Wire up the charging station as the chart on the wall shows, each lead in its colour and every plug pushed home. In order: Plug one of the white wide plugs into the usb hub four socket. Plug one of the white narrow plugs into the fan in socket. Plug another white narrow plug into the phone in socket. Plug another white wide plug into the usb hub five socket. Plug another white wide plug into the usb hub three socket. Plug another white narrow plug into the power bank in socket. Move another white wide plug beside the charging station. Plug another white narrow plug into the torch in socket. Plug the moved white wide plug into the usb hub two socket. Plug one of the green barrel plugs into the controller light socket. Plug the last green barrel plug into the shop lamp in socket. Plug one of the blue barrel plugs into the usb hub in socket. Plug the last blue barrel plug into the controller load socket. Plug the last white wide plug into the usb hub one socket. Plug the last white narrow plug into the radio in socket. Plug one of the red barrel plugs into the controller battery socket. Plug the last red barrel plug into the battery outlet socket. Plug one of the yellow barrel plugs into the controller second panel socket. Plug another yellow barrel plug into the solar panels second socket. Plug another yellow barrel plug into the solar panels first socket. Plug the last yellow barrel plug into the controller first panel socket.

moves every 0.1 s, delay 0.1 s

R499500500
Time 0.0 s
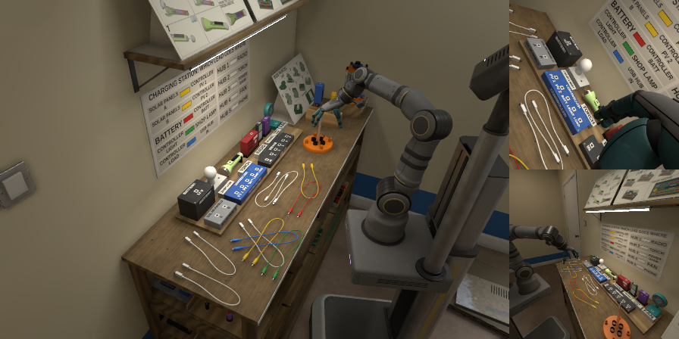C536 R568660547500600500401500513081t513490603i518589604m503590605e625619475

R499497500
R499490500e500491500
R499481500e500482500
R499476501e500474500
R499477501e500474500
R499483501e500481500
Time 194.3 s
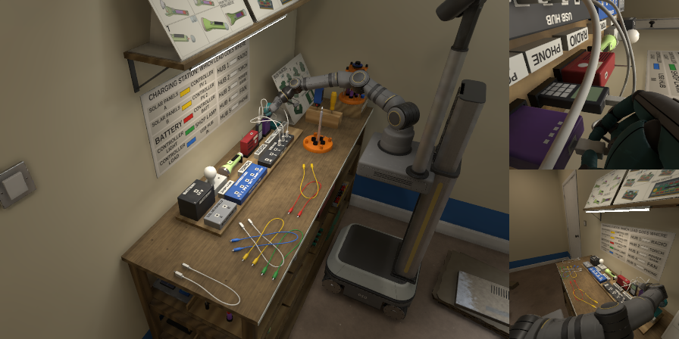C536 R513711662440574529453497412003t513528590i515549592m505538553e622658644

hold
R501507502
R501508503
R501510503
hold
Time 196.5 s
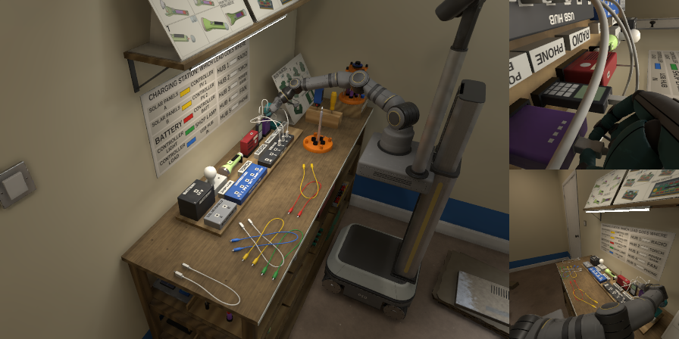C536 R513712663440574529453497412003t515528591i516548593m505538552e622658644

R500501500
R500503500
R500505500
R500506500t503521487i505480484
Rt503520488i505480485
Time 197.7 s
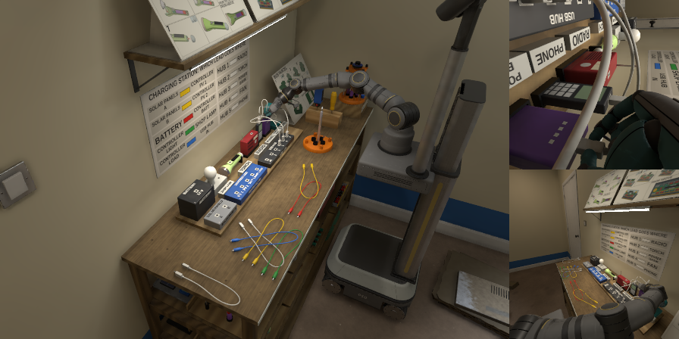C536 R513712662440574529453497412003t513528590i515549593m505538552e622659644

R501501500t500498500i500502500
R503497499t500497500i500502500
R507491497t500497500i500503500
R512480495500500499500t500493500i499507499m500499504
R515468494499500497500t500496500m500500505
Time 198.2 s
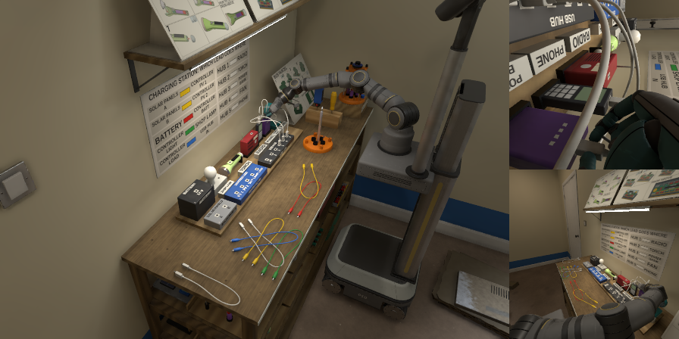C536 R514712662440574529453497412007t513525590i515551593m505538552e623657645

R512454494498499494500t501498500i499504499m500500506
R509444495497500491500t501501500m500500505
R512442493495502487500m500500505
R520447490494505485500
R532460484492508483500m500500502
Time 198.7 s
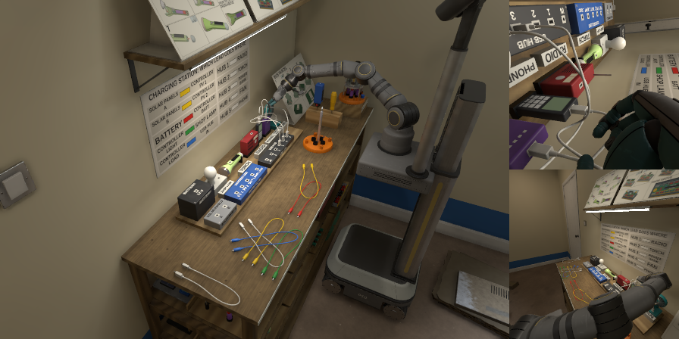C536 R519694660447580527453498412013t514522590i514557592m505537560e626645641

R540474480491511483500
R546485477490512484500
R549491476489513485500
R550494476488513485500
R551495476487514485500
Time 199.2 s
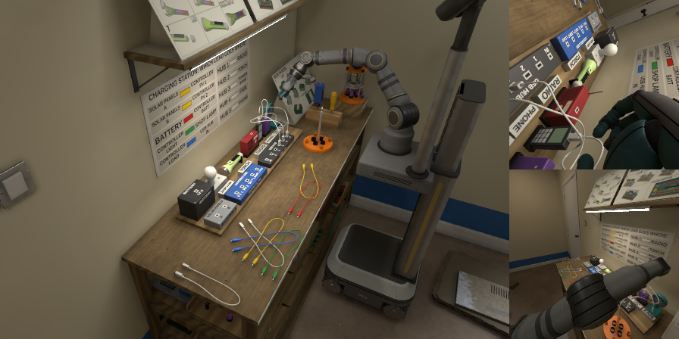C536 R536682651470593522440500420013t514522590i514557592m505537562e635629634

R550495475487514485500
R550495475487513486500
R547495476487513487500
R545495478487512489500
R538496482488510491500
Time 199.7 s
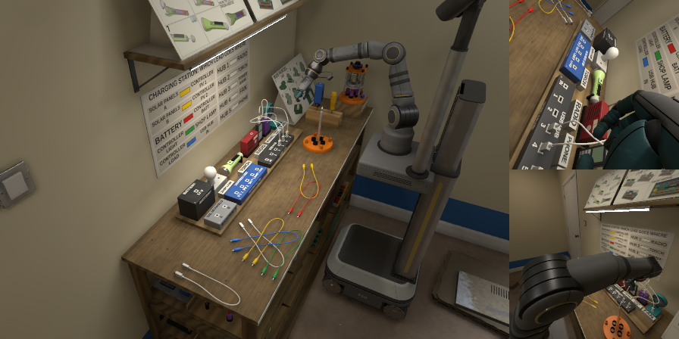C536 R557680640493599508425500434013t514522590i514557592m505537562e647617622

R530497485490508493500
R519498491493505495500
hold
R503500499
hold
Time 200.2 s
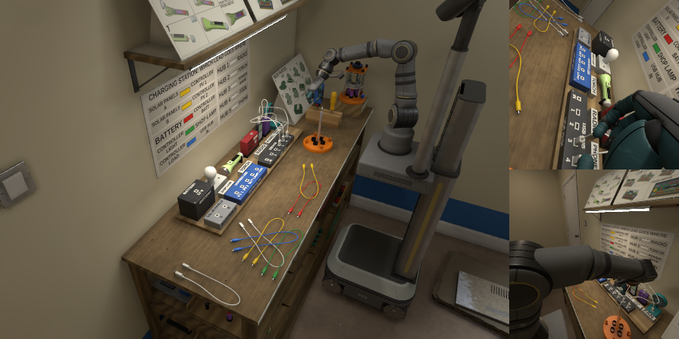C536 R569679634502600496418500442013t514522590i514557592m505537562e652612613

hold
B500501500
B500505500
B500511500
B500518500
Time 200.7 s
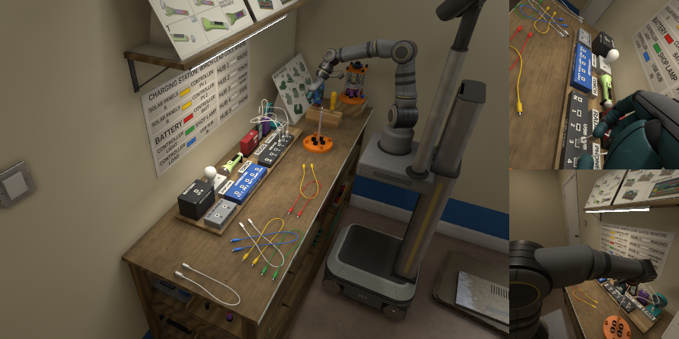C536 R569679633503600495418499442013t514522590i514557592m505537562e651612612

B500525501
B500531501
B500536501
B500541500
B499547501
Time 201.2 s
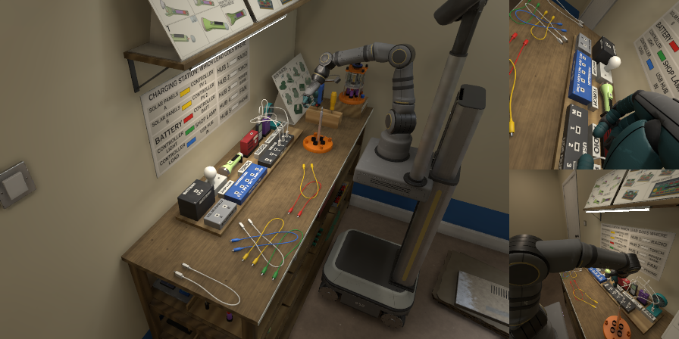C536 R562679620503600496418500442013t514522590i514557592m505537562e645612601

B499552501
B500557501
B500561501
B500565501
B499568501
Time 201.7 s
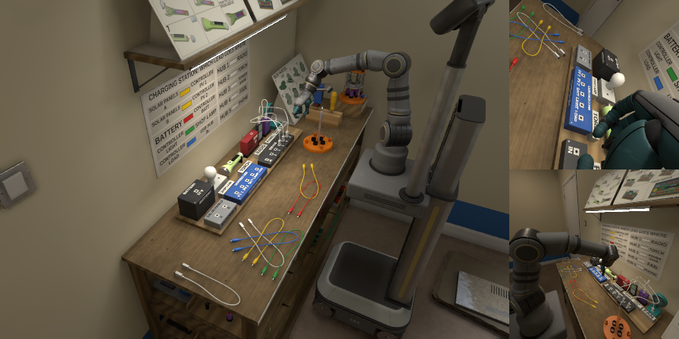C536 R548679594503600496419500442013t514522590i514557592m505537562e632612577

B500571501
B500574501
B500576501
B499577502
B499578502
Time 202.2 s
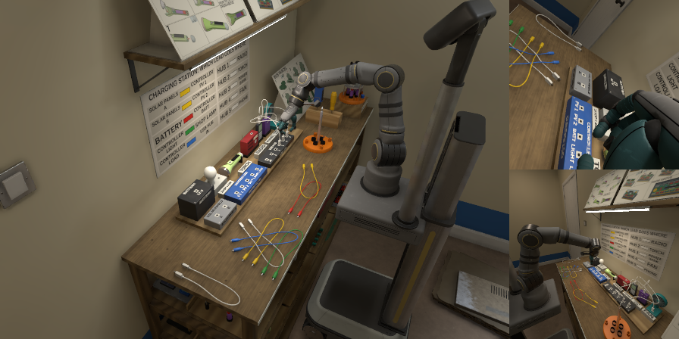C536 R531679560503600496419500442013t514522590i514557592m505537562e615612544

B499579501
B500578501
B500577501
B500576502
B499575501
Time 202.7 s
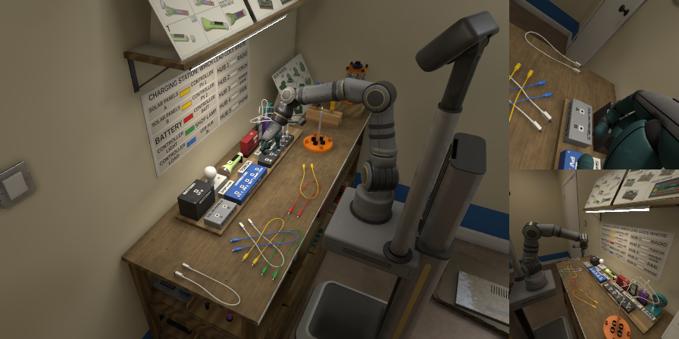C536 R512679524503600496419500441013t514522590i514557592m505537562e596612508

B499573501
B499570501
B500566502
B500563501
B500559501
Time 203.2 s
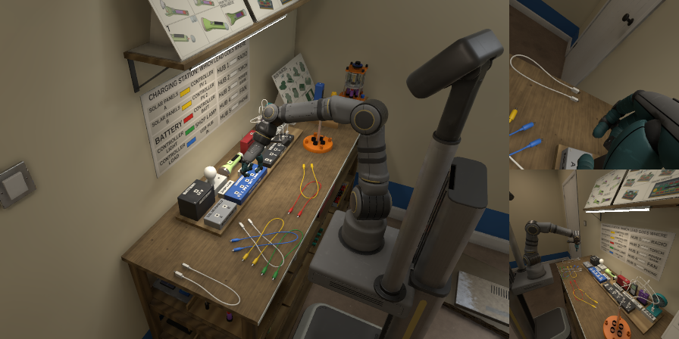C536 R496679491503600496419500441013t514522590i514557592m505537562e580612475

B499554501
B500549501
B500544501
B500539501
B499533500
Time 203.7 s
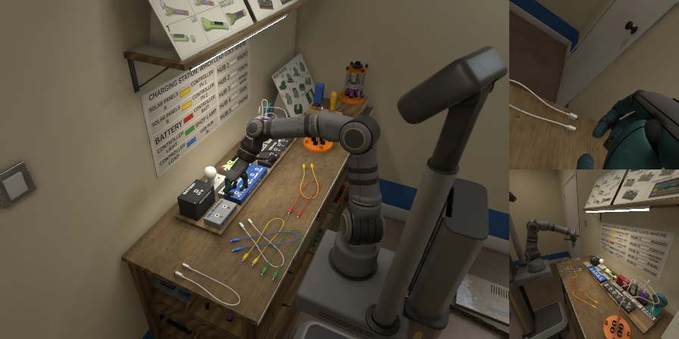C536 R484679468503600496420500440013t514522590i514557592m505537562e567612451

B500527500
B500521500
B500515500
B500508500
hold
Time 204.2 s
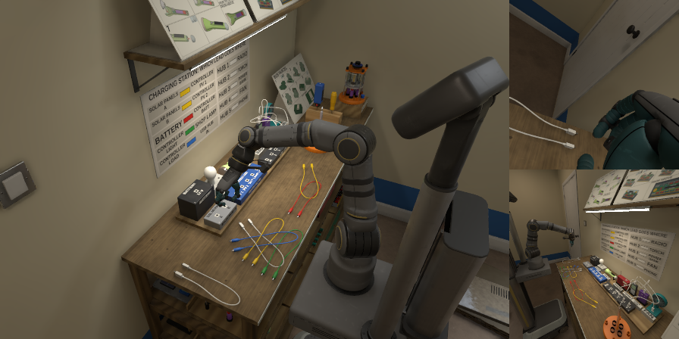C536 R478679458503600496420500440013t514522590i514557592m505537562e561612439

hold
hold
hold
R500501506500504500500t500499500i500501500
R500503510500509499500
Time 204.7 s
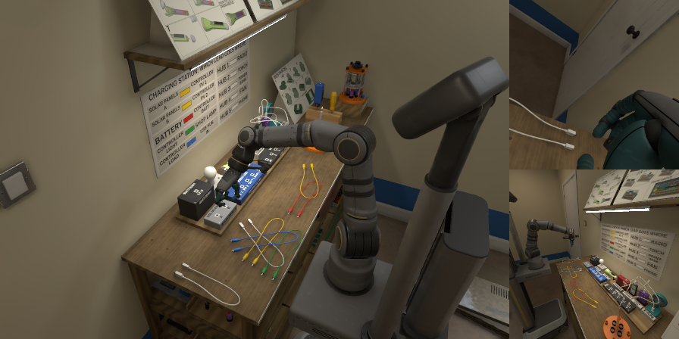C536 R478679458503600496420500440013t514522590i514557592m505537562e561612439

R498505508500516499500
R495507500499520499500
R492507495499522500500
R491507492499522500500
R490507492499523500500
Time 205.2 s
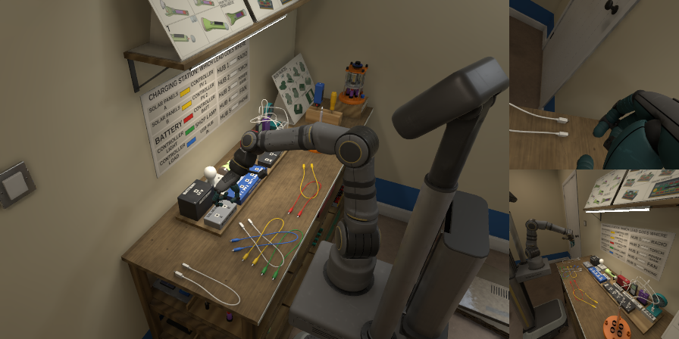C536 R477681459503600494408500462014t514521590i514558592m505537562e561611435

R490507491498523500500
R491508491498523500500
R491508492498522500500
R491507492499522500500
R491507492499522500500
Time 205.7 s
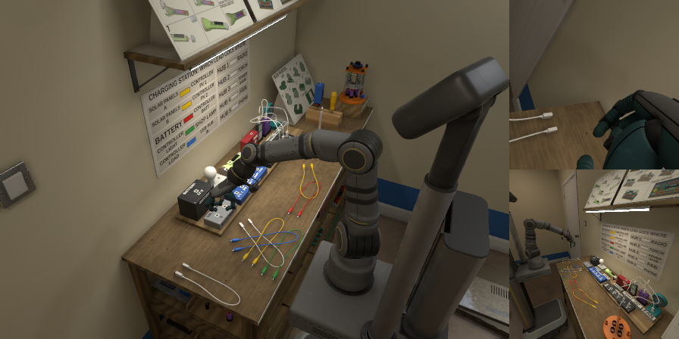C536 R473684455500600491400500494014t514521590i514558592m505537562e561610427

R491507491499523500500
R491508491499523500500
R491507491499523500500
R491507491499523500500
R491507491499523501500
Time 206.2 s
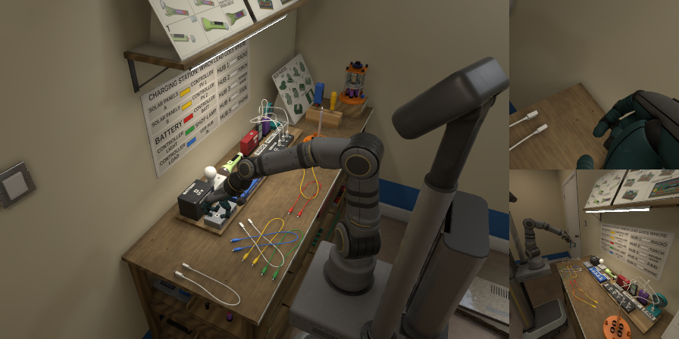C536 R469688451498599490404501527014t514521590i514558592m505537562e561609422

R491508491499523501500
R490508491498522501500
R490507491498523501500
R490507491498523501500
R491507492499523501500
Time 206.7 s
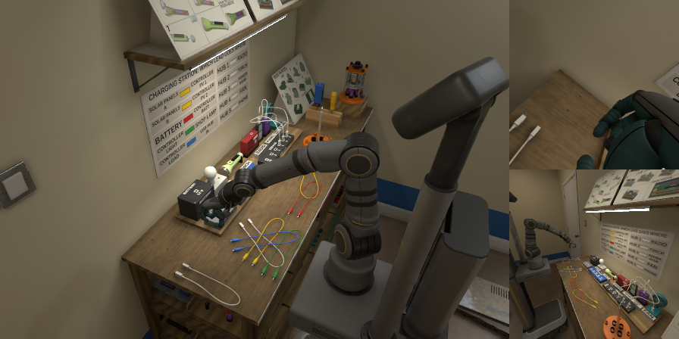C536 R465691447494599489417501556014t514521590i514558592m505537562e560609423

R491507492500523502500
R490508492500523502500
R490508492500524502500
R490509492499524502500
R491509492500523502500
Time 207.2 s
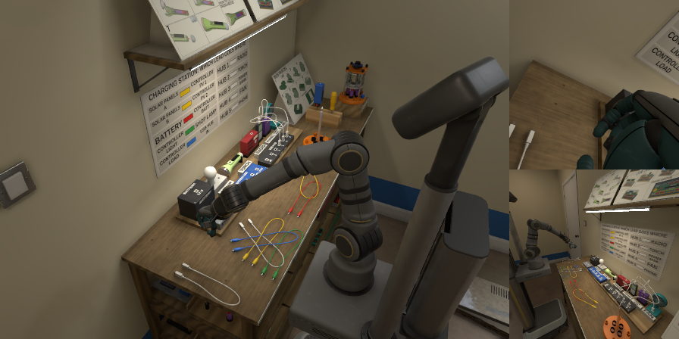C536 R461694443489599491440500580014t514521590i514558592m505537562e554611428

R491509491500523502500
R491510491500523501500e473512512
R491510491499523501500e471514511
R491510491499523501500e471515509
R491510491500522502500
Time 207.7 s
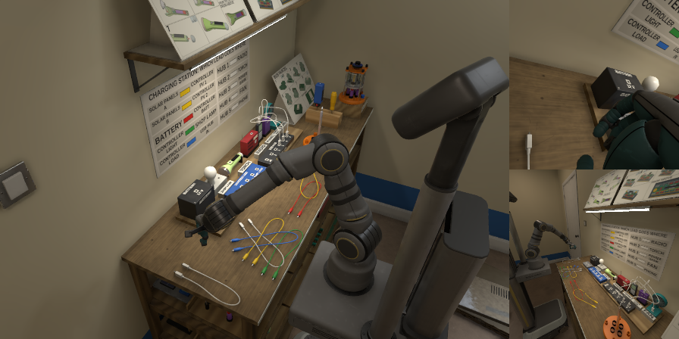C536 R457699439484599495470500595014t514521590i514558592m505537562e544615433

R491510491500522502500
R491510491500523501500
R491510490500523501500
R491510491500523501500
R491510490500522502500
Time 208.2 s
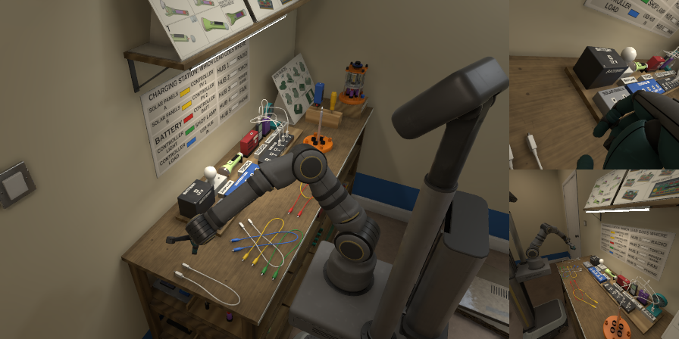C536 R453703435482598501503500600014t514521590i514558592m505537562e531622433

R491509491500522502500
R491509491500522502500
R490509491501523501500
R490510491501523501500
R491513491501522501500
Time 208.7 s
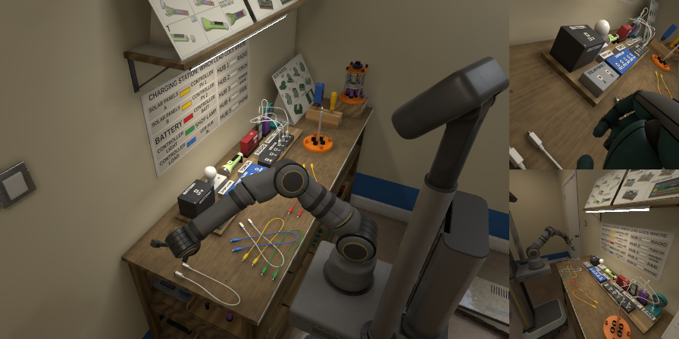C536 R449707431481598507535500594014t514521590i514558592m505537562e520631430

R492524491501521501500e476534490
R493535492500519501500
R495543495500513501500
R497545498
R500538500
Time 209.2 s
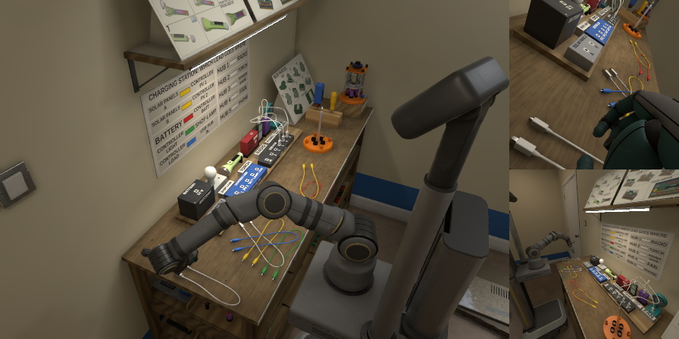C536 R446719428482598513559500581014t514521590i514558592m505537562e510646425

R500529500
R501517501
hold
hold
hold
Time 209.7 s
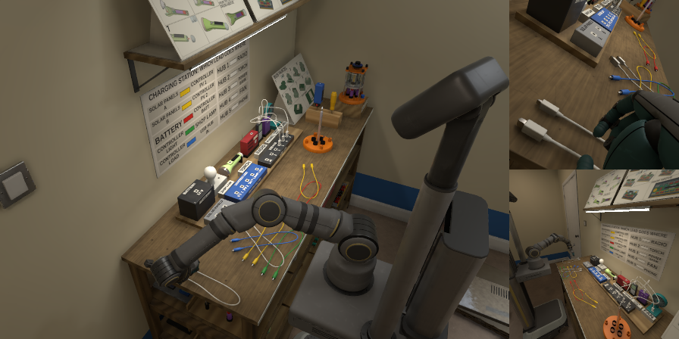C536 R445729428482597513559500580014t514521590i514558592m505537562e507651424

hold
R494505508500498500500t500501500i500499499
R487512515500495500500t501504499i501496498
R480521524500492500500t500502500i500498500
R477525527500491500500t500502499i500498499
R481527523500492500500t501506498i501494498m500500498
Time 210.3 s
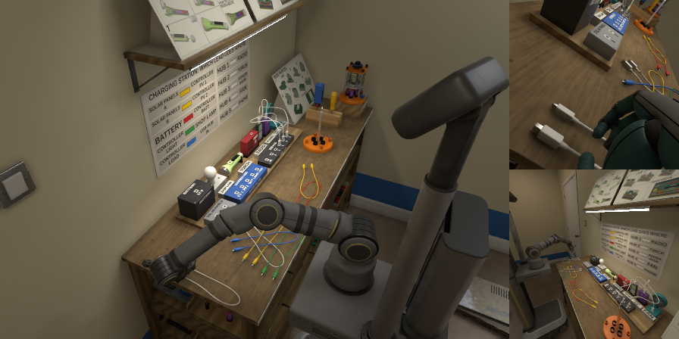C536 R441734433482598512555500584010t514524590i515556591m505537562e506655425

R486526515t500499500i500499500m500500501
R493520508t500503499i500496499m500500499
R497514503t500498502i500502502m500500501
Rt500501500i500498500
Rt500498501i500502501
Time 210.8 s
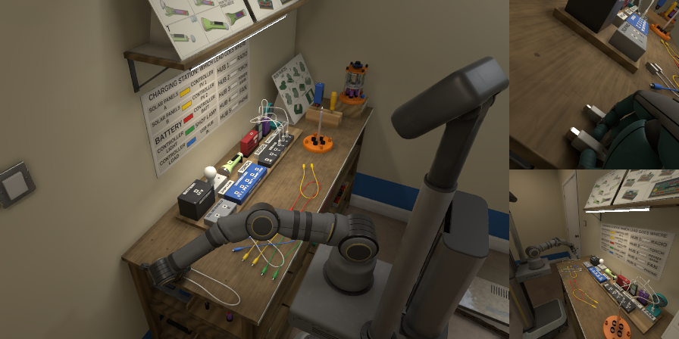C536 R436743438481598511550500587006t515526590i515553591m506537561e504664424

hold
hold
R500500501501500502500e502498503
R501500501502500505500e501494504
R501500501504500508500
R501500500505500510500
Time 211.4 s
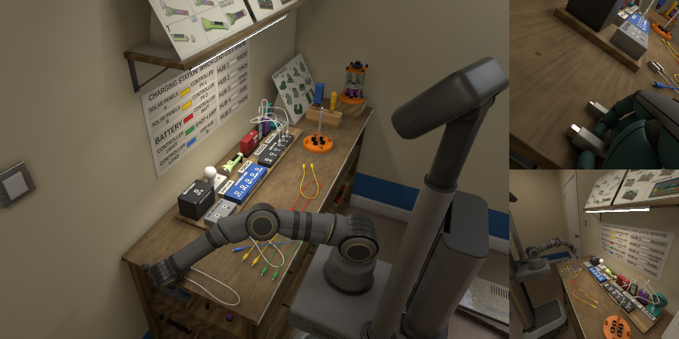C536 R436743438479597512550500587009t515525590i515554591m506537562e504664425

R501499500506500511500
R501500500506500511500
R501501500506500511500
R502503499507500510500e502488472
R502502500507500510500e505485446
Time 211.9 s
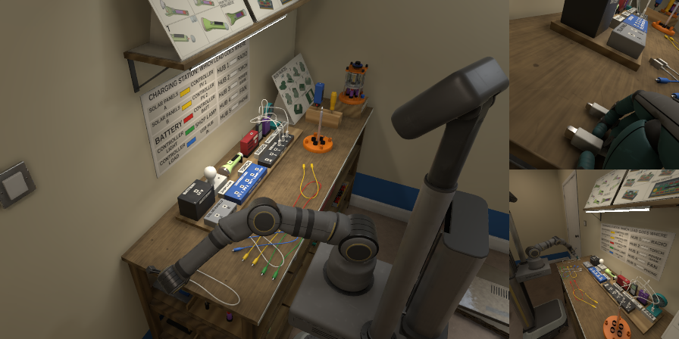C536 R436743438465591520550500587009t515525590i515554591m506537562e505659424

R501501501507500511500e509489429
R500500501506500512500t498500501i499501501e512498429
R499500502506500513500i499501502e514509435
R499500502506500513500m499500501e514517443
R499500501507500512500t498500501e515523450
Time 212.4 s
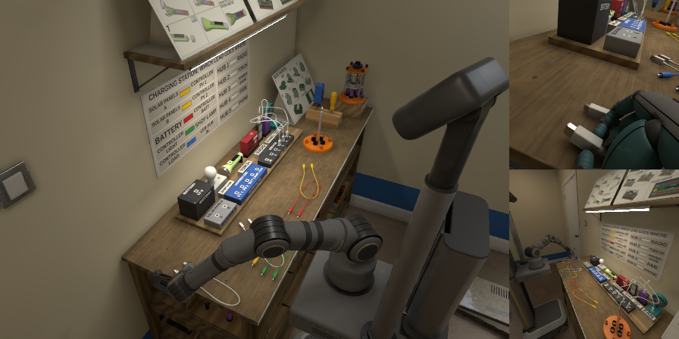C536 R436743438451582528549500587008t516524590i515553591m506537562e508656400

R499500501506500510500t498500501i499502502e513525460
R499500500505500508500
Re507514483
hold
hold
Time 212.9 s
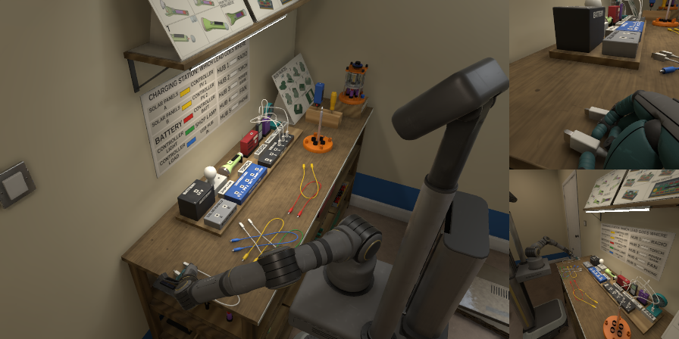C536 R436743439440572534550500587009t514525591i514555593m505537563e513663385

R499501501i500501500
Rt500499500
Ri500500499
Rt501499500
R500500501t501502500i500497499m501500500
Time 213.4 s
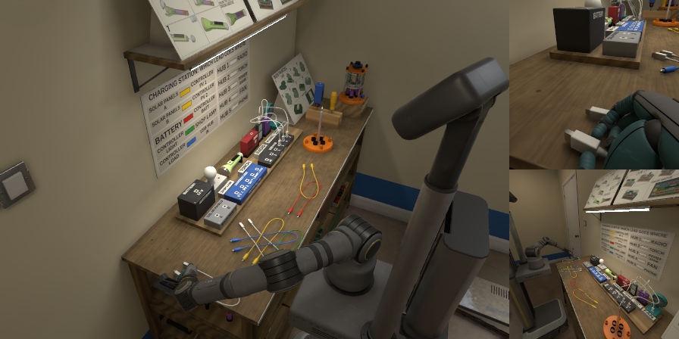C536 R435743438440572534550500587009t514525590i515555592m505537563e514664384

Rt501504500i501495500
hold
Ri501495500
Ri501495500
Rt499497500i500495500
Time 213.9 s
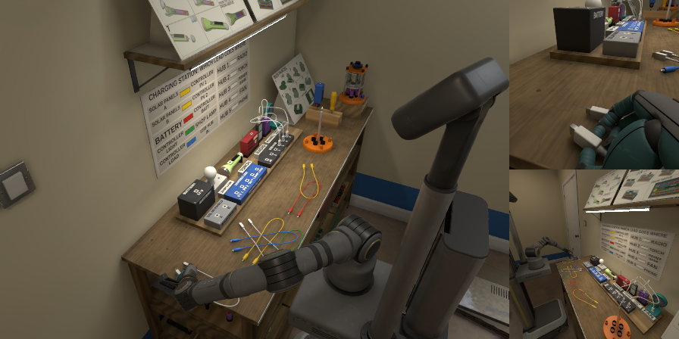C536 R435743438440572534550500587003t515528591i515550592m506537563e513664384

Rt500501498i500497498m500500499
Rt501507496i501494495m500500497
Rt502512494i502491493
Rm500500497
Rt501512495i502490495m500500497
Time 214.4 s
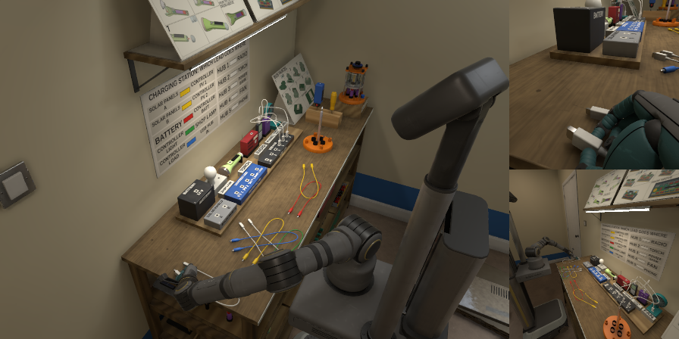C536 R435743439440572534550500587002t515528589i516547591m506537560e513664384

hold
Rm500500497
R500497501
R500494501t502512494i503488493m500500497
R500487501e505497493
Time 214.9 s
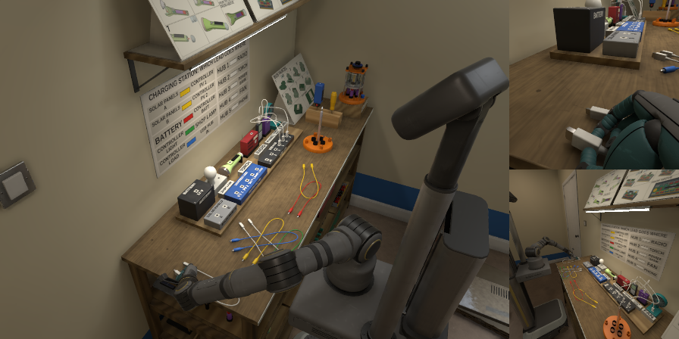C536 R435743439440572534550500587001t515529590i515547592m506537557e514664384

R501480501e507495490
R501471500m500500498e510490488
R500465500e511486490
R500466500e509485493
R500472501
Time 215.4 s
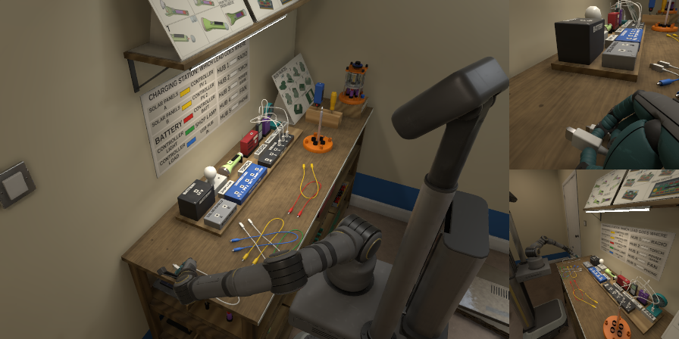C536 R435734439440572534549500587001t515528590i515547592m506537553e517661381

R500483501
hold
hold
R500499501
hold
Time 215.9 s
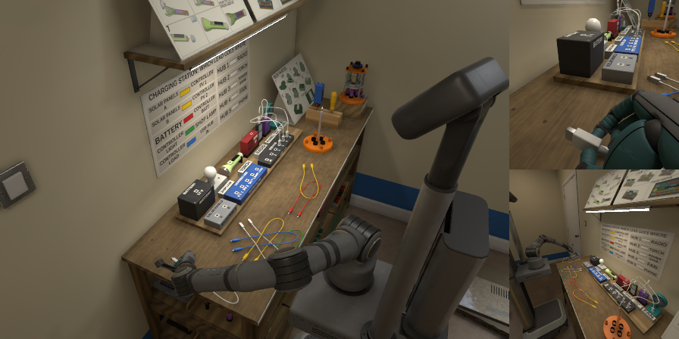C536 R435727438440572534550500587001t515528590i515547592m506537553e518657380

hold
R502494501500496501500t502518489i504483487
R504487500500492501500t503523485i505479483e512490490
R506479500501486502500t504523484i506479482e520484485
R508474500501483503500t504524484i506478482e524480484
R508471500501481503500
R509470500501480503500
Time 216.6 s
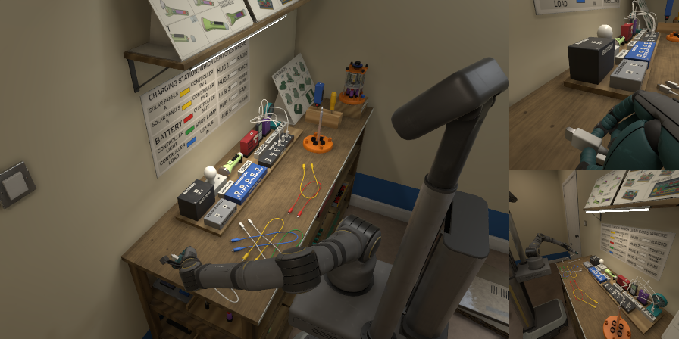C536 R437721438435571527538500593001t515529590i515547592m506537553e524653376

R509470500501480503500
R509470500501480503500
R509470500500480503500
R509470500500479503500
R508471500500479503500
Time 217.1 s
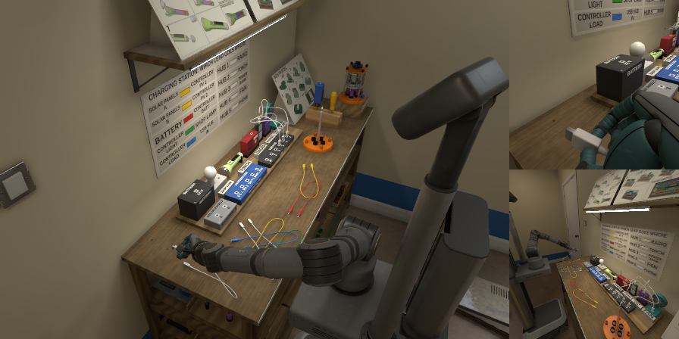C536 R440708437427568507509500600000t515529591i515547592m506537553e534642373

R508471500500479503500
R508471500499480503500
R509470500499480503500
R509470500499480503500
R509469500499480502500e518468530
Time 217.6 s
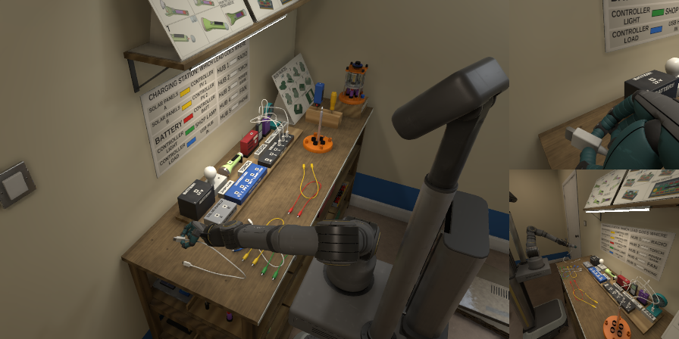C536 R443696436425564484479500598000t515529591i515547592m506537553e541630378

R509467499499479502500
R510465499499479503500
R512462498498479503500
R513460497498480503500e536469555
R514458496498480502500e536478546
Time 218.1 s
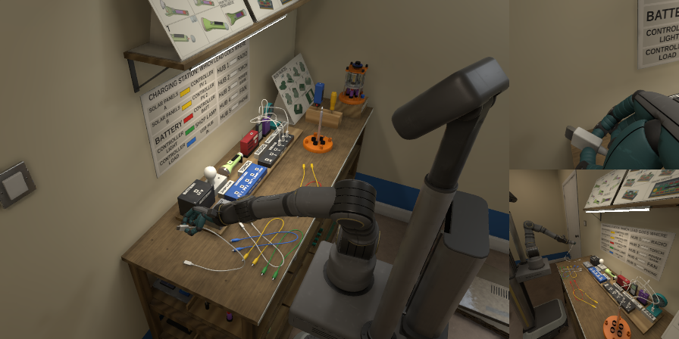C536 R448682434431561462451499587000t515529591i515546592m506537553e551616393

R514458496498479502500e527489523
R515457495498479502500e518497504
R515455495497479502500e510500494
R516454494497479501500e506501493
R516453494497479501500
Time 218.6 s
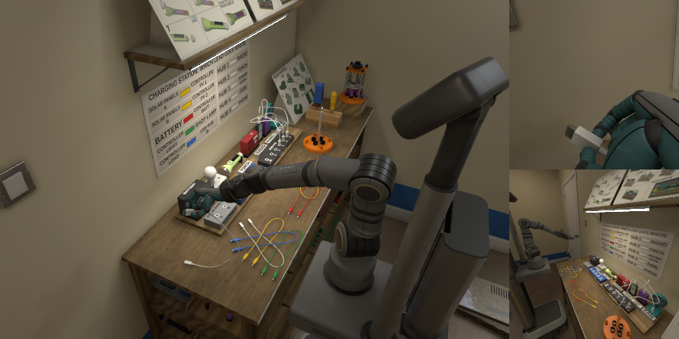C536 R454664431443558441428499569000t515529591i515546592m506537553e563611402

R516454494498479501500
R515453494498479502500e494501500
R515453494497479502500
R515453494497479501500
R515453494497479501500e493497515
